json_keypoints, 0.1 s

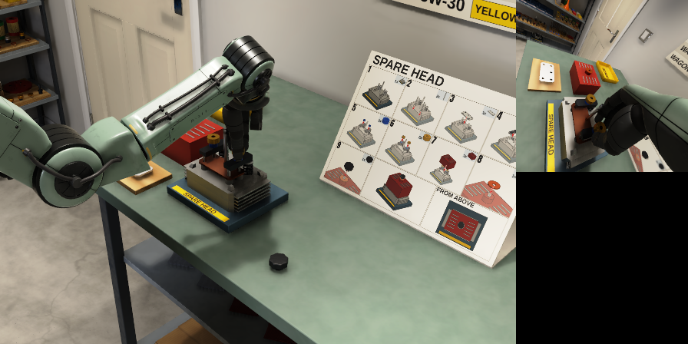R 734 126 140, 0 0 -100, 56 83 0, 18, tips 20 38 148, 31 76 150, 7 75 150, -14 51 68. Base. Camera 111 -810 785, 49 69 -53, 81 -58 0
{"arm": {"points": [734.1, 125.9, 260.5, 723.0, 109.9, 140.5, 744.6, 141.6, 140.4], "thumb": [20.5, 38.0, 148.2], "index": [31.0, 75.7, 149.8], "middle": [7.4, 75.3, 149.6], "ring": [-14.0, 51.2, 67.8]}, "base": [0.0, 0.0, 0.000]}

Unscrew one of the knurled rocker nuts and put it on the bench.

{"arm": {"points": [732.8, 126.0, 261.3, 718.6, 112.4, 141.4, 746.3, 139.4, 141.3], "thumb": [19.5, 38.0, 148.2], "index": [31.0, 76.7, 149.8], "middle": [7.4, 76.0, 149.3], "ring": [-13.4, 50.8, 68.5]}}
